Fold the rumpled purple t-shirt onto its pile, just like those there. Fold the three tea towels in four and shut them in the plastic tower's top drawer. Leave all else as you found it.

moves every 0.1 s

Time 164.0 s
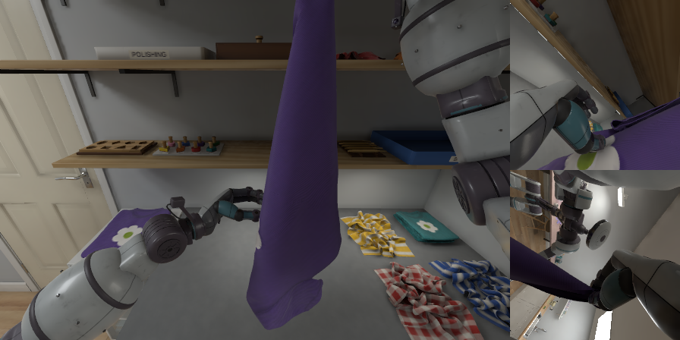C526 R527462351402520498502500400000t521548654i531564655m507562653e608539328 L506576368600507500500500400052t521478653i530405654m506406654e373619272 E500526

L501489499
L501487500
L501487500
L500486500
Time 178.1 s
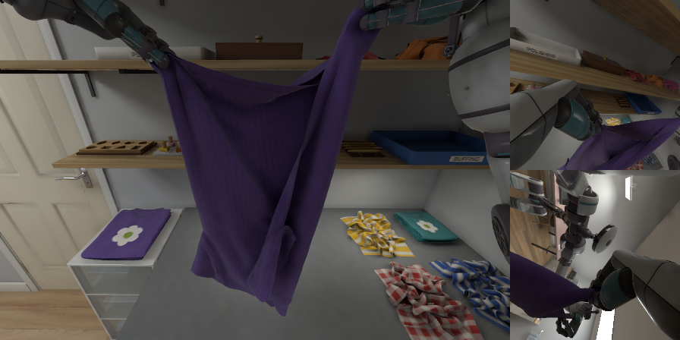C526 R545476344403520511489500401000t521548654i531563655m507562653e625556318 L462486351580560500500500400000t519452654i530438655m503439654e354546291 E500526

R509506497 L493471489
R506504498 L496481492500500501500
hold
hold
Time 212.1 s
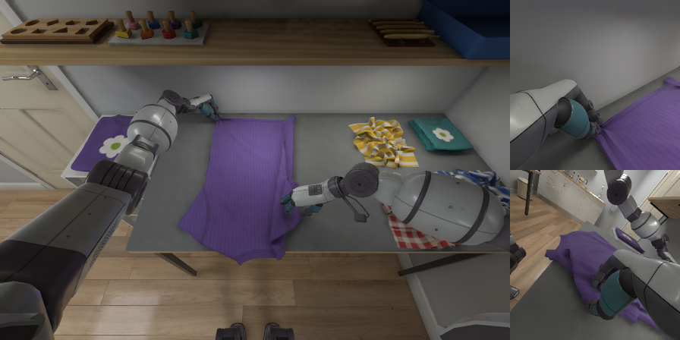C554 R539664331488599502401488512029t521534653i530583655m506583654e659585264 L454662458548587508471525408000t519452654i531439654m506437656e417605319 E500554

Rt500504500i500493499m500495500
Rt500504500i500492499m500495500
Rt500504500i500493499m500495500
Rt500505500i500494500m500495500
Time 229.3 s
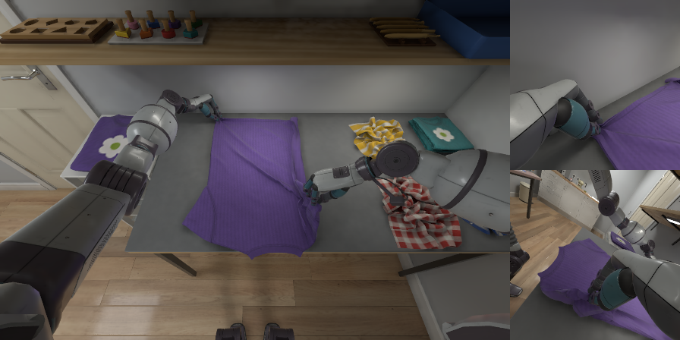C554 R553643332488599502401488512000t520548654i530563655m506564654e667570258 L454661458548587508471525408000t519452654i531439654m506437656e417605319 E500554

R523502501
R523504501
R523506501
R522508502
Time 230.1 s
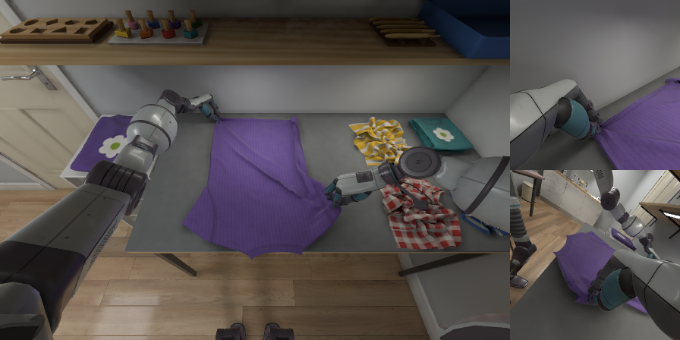C554 R572651333488599501401488512000t520548654i530563655m506564654e670564250 L454661458548587508471525408000t519452654i531439654m506437656e417605319 E500554

R519518501
R515517502
R512517501
R509517501
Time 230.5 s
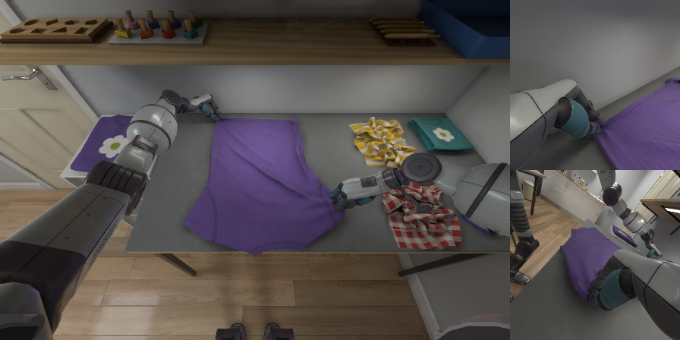C554 R578658334488599501401488512000t520548654i530563655m506564654e670564249 L454661458548587508471525408000t519452654i531439654m506437656e417605319 E500554

R508516501
R505510500
hold
hold
hold
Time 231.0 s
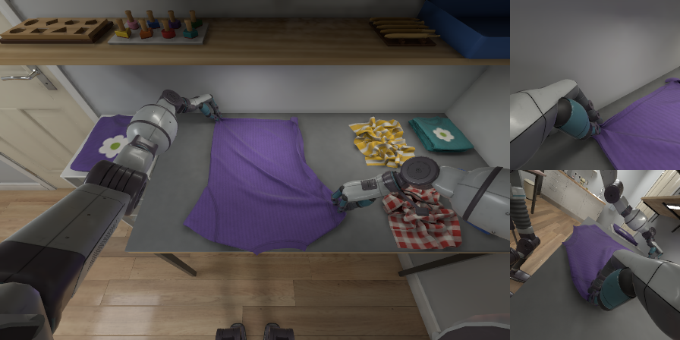C554 R580662334488599501401488512000t520548654i530563655m506564654e670566249 L454661458548587508471525408000t519452654i531439654m506437656e417605319 E500554

hold
R500500498t506538482i498473487m501489494
R501500497t504524490i499486494m500498497
R501499496t502498498i500509499m500514500
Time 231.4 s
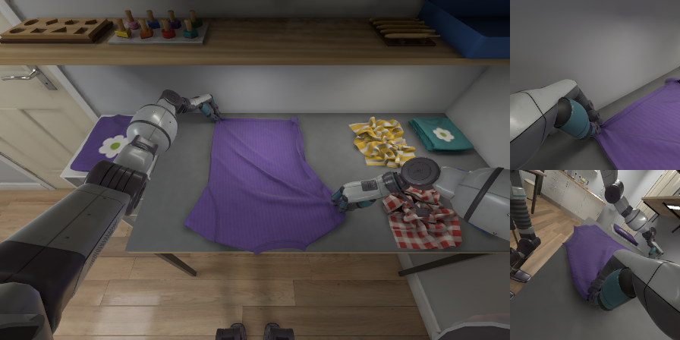C554 R580662333488599501401488512000t520548653i531564655m506566654e670565249 L454661458548587508471525408000t519452654i531439654m506437656e417605319 E500554

R501499495t501480500i499522500m500518500
R501499495t501477500i498523500m500519500
R501500496i499518500m500513501
R500500498t500494500i500507500
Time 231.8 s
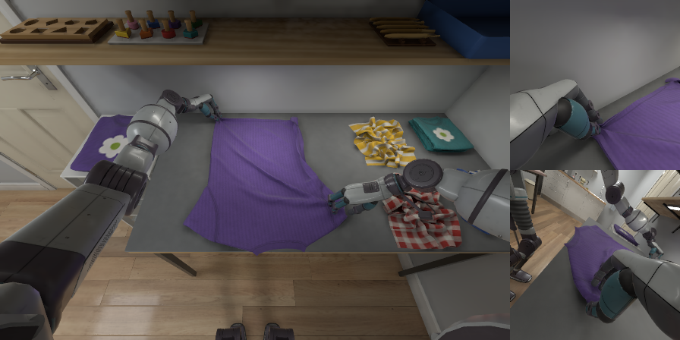C554 R580661331488599501401488512040t521527653i529588655m506588654e671564248 L454661458548587508471525408000t519452654i531439654m506437656e417605319 E500554

Ri500501499
Ri500499500
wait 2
R506494500
R512489500
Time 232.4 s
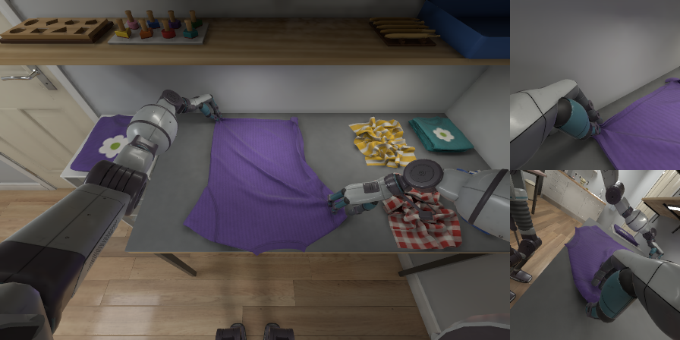C554 R581661331488599501401488512041t521527653i529588655m506589655e671563247 L454661458548587508471525408000t519452654i531439654m506437656e417605319 E500554

R515487500m500499500
R514488501
R510487509500502500500
R504486518500504500500
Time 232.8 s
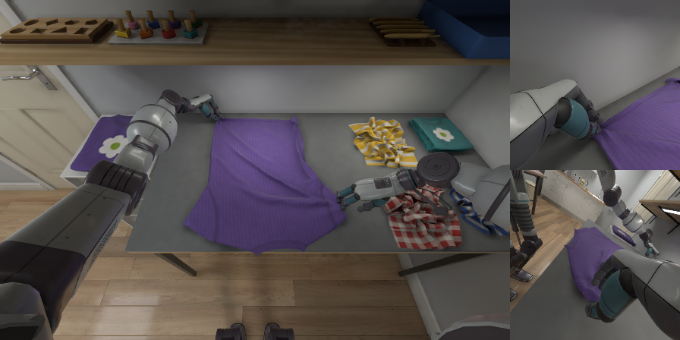C554 R587655333488599502402488513040t521527653i529588655m506588655e672558245 L454661458548587508471525408000t519452654i531439654m506437656e417605319 E500554

R502486523499505499500e499499508
R501485524499505499500
R501485524500505499500
R501487522500505499500
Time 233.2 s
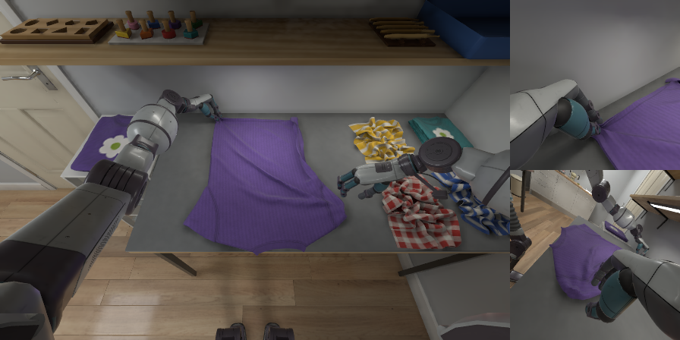C554 R587649343489599502403489520040t521527653i529588655m506588655e671560249 L454661458548587508471525408000t519452654i531439654m506437656e417605319 E500554

R502485522501505499500
R502485521501505500500
R500492513500503500500
R500497505
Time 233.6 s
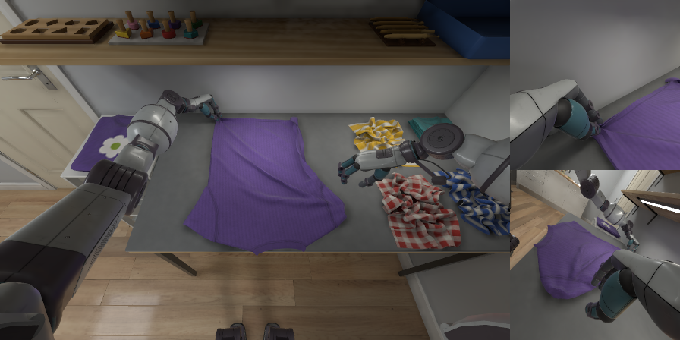C554 R588644351490599502404490526040t521527653i529588655m506588655e670561252 L454661458548587508471525408000t519452654i531439654m506437656e417605319 E500554

hold
hold
R494502518500502500500
R488504537500504500500
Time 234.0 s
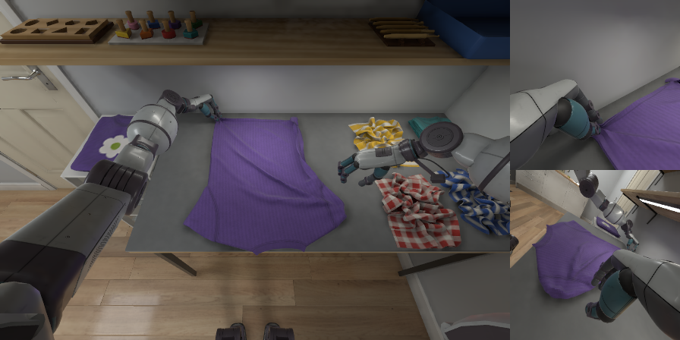C554 R587644354490599503404490527040t521527653i529588655m506588655e670563254 L454661458548587508471525408000t519452654i531439654m506437656e417605320 E500554

R486505547500505500500
R486504547500505499500
R486504545501505499500e482520534
R486503544501504500500e481517534
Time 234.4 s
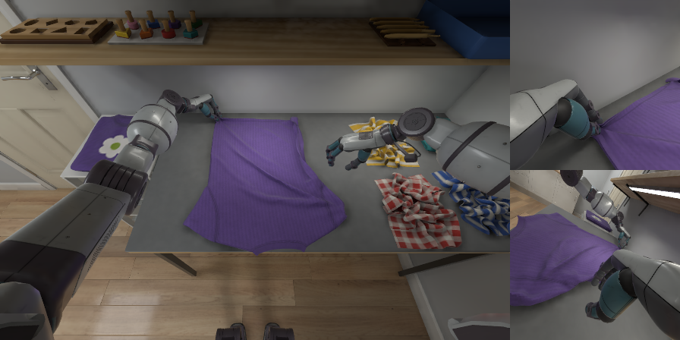C554 R581646373490600503406490534040t521527653i529588655m506588655e662574268 L454661458548587508471525408000t519452654i531439654m506437656e417605319 E500554

R487503545501504500500e479516534
R486503546501505499500e478515534
R486504546501505499500e477514533
R486505545501505500500e475513533
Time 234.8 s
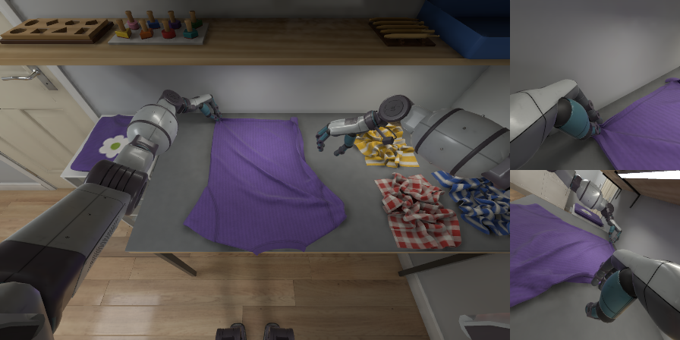C554 R575647392491600503409490540040t521527653i529588655m506588655e652580283 L454661458548587508471525408000t519452654i531439654m506437655e417605319 E500554

R486503545501505500500e474510533 Lt505477492i498514495
R486503545501504499500 Lt505479493i498512495
R485504545501503499500
R484503545
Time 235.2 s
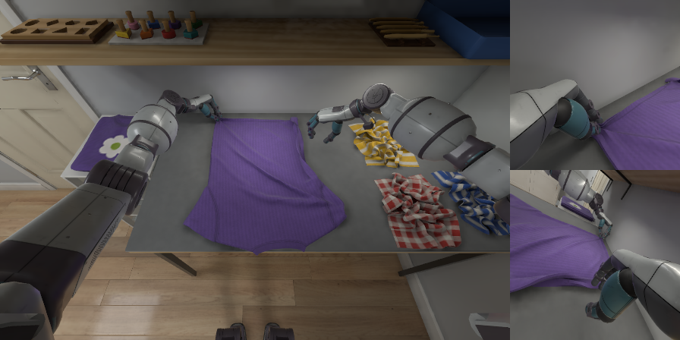C554 R569649411490599503411490545040t521527653i529588655m506588655e640585297 L454662458548587508471525408000t519452654i531439655m506437656e417605319 E500554

R484502545
R485503545e463500537
R485503545e460497537
R484503545e456496537
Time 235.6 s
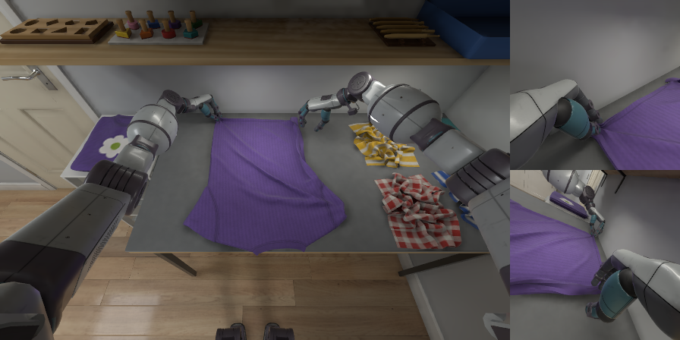C554 R562650430490599503411490545040t521527653i529588655m506588655e623586313 L454661458548587508471525408000t519452654i531438655m506437656e417605319 E500554

R483502545e452494537
R485502542e450491535
R491501527
R497500510
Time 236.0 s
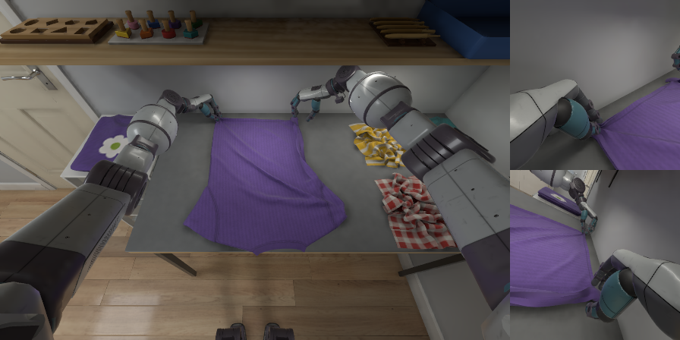C554 R556651445490599503411490545040t521527653i529588655m506588655e604583326 L454661458548587508471525408000t519452654i531438655m506437656e417605319 E500554

hold
Lt505477492i498514494
Lt505479493i498513495
R499500501
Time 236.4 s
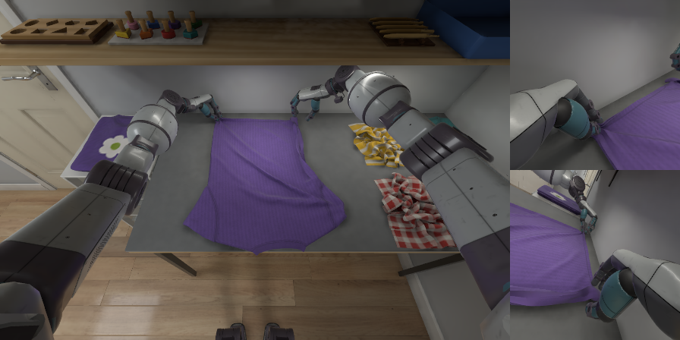C554 R556651446491600504411490545040t521527653i529588655m506588655e604583327 L454661458548587508471525408000t519452654i532439655m506437656e417605319 E500554

hold
R499500501
R500500501
hold
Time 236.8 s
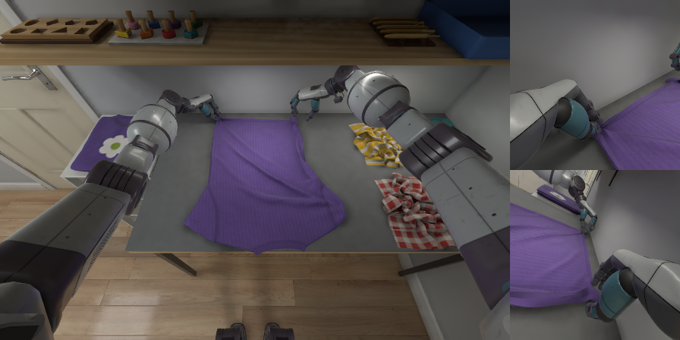C554 R556651446491600504411490545040t521527653i529588655m506588655e604583327 L454661458548587508471525408000t519452654i532439655m506437656e417605319 E500554

hold
hold
R491503501498504496500
R482506502496507493500
R477508502495508492500
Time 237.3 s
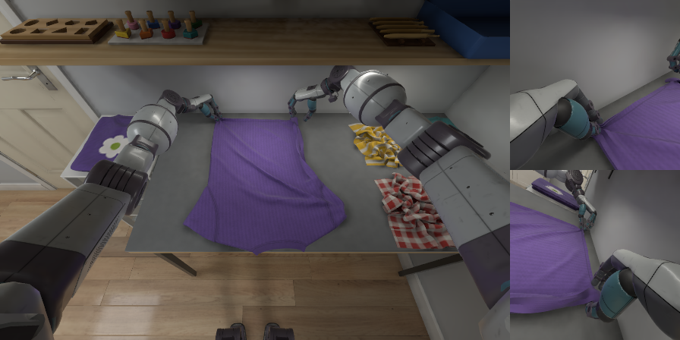C554 R553652447496600502413496550040t521527653i529588655m506588655e602582328 L454661458548587508471525408000t519452654i532439655m506437656e417605319 E500554

R477508502495509492500
R478507503495509491500
R481507503495508492500
R488510501497505495500
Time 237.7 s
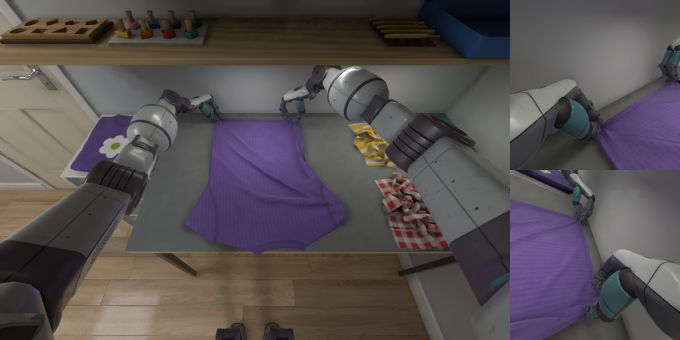C554 R544656447508599493421510560040t521527653i529588655m506588655e595580332 L454661458548587508471525408000t519452654i532439655m506437656e417605319 E500554

R495513500
R501513500
R502512500
R507507500
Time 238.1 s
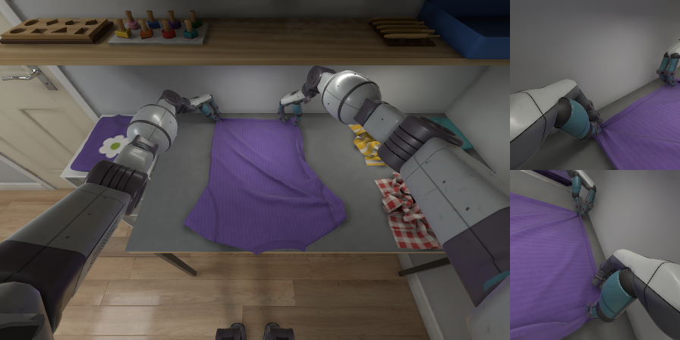C554 R544661447509599492422512561040t521527653i529588655m506588655e592581332 L454661458548587508471525408000t519452654i532439655m506437656e417605319 E500554

R512503500e506497499
R517500500e508496498
R518500500
R518500500
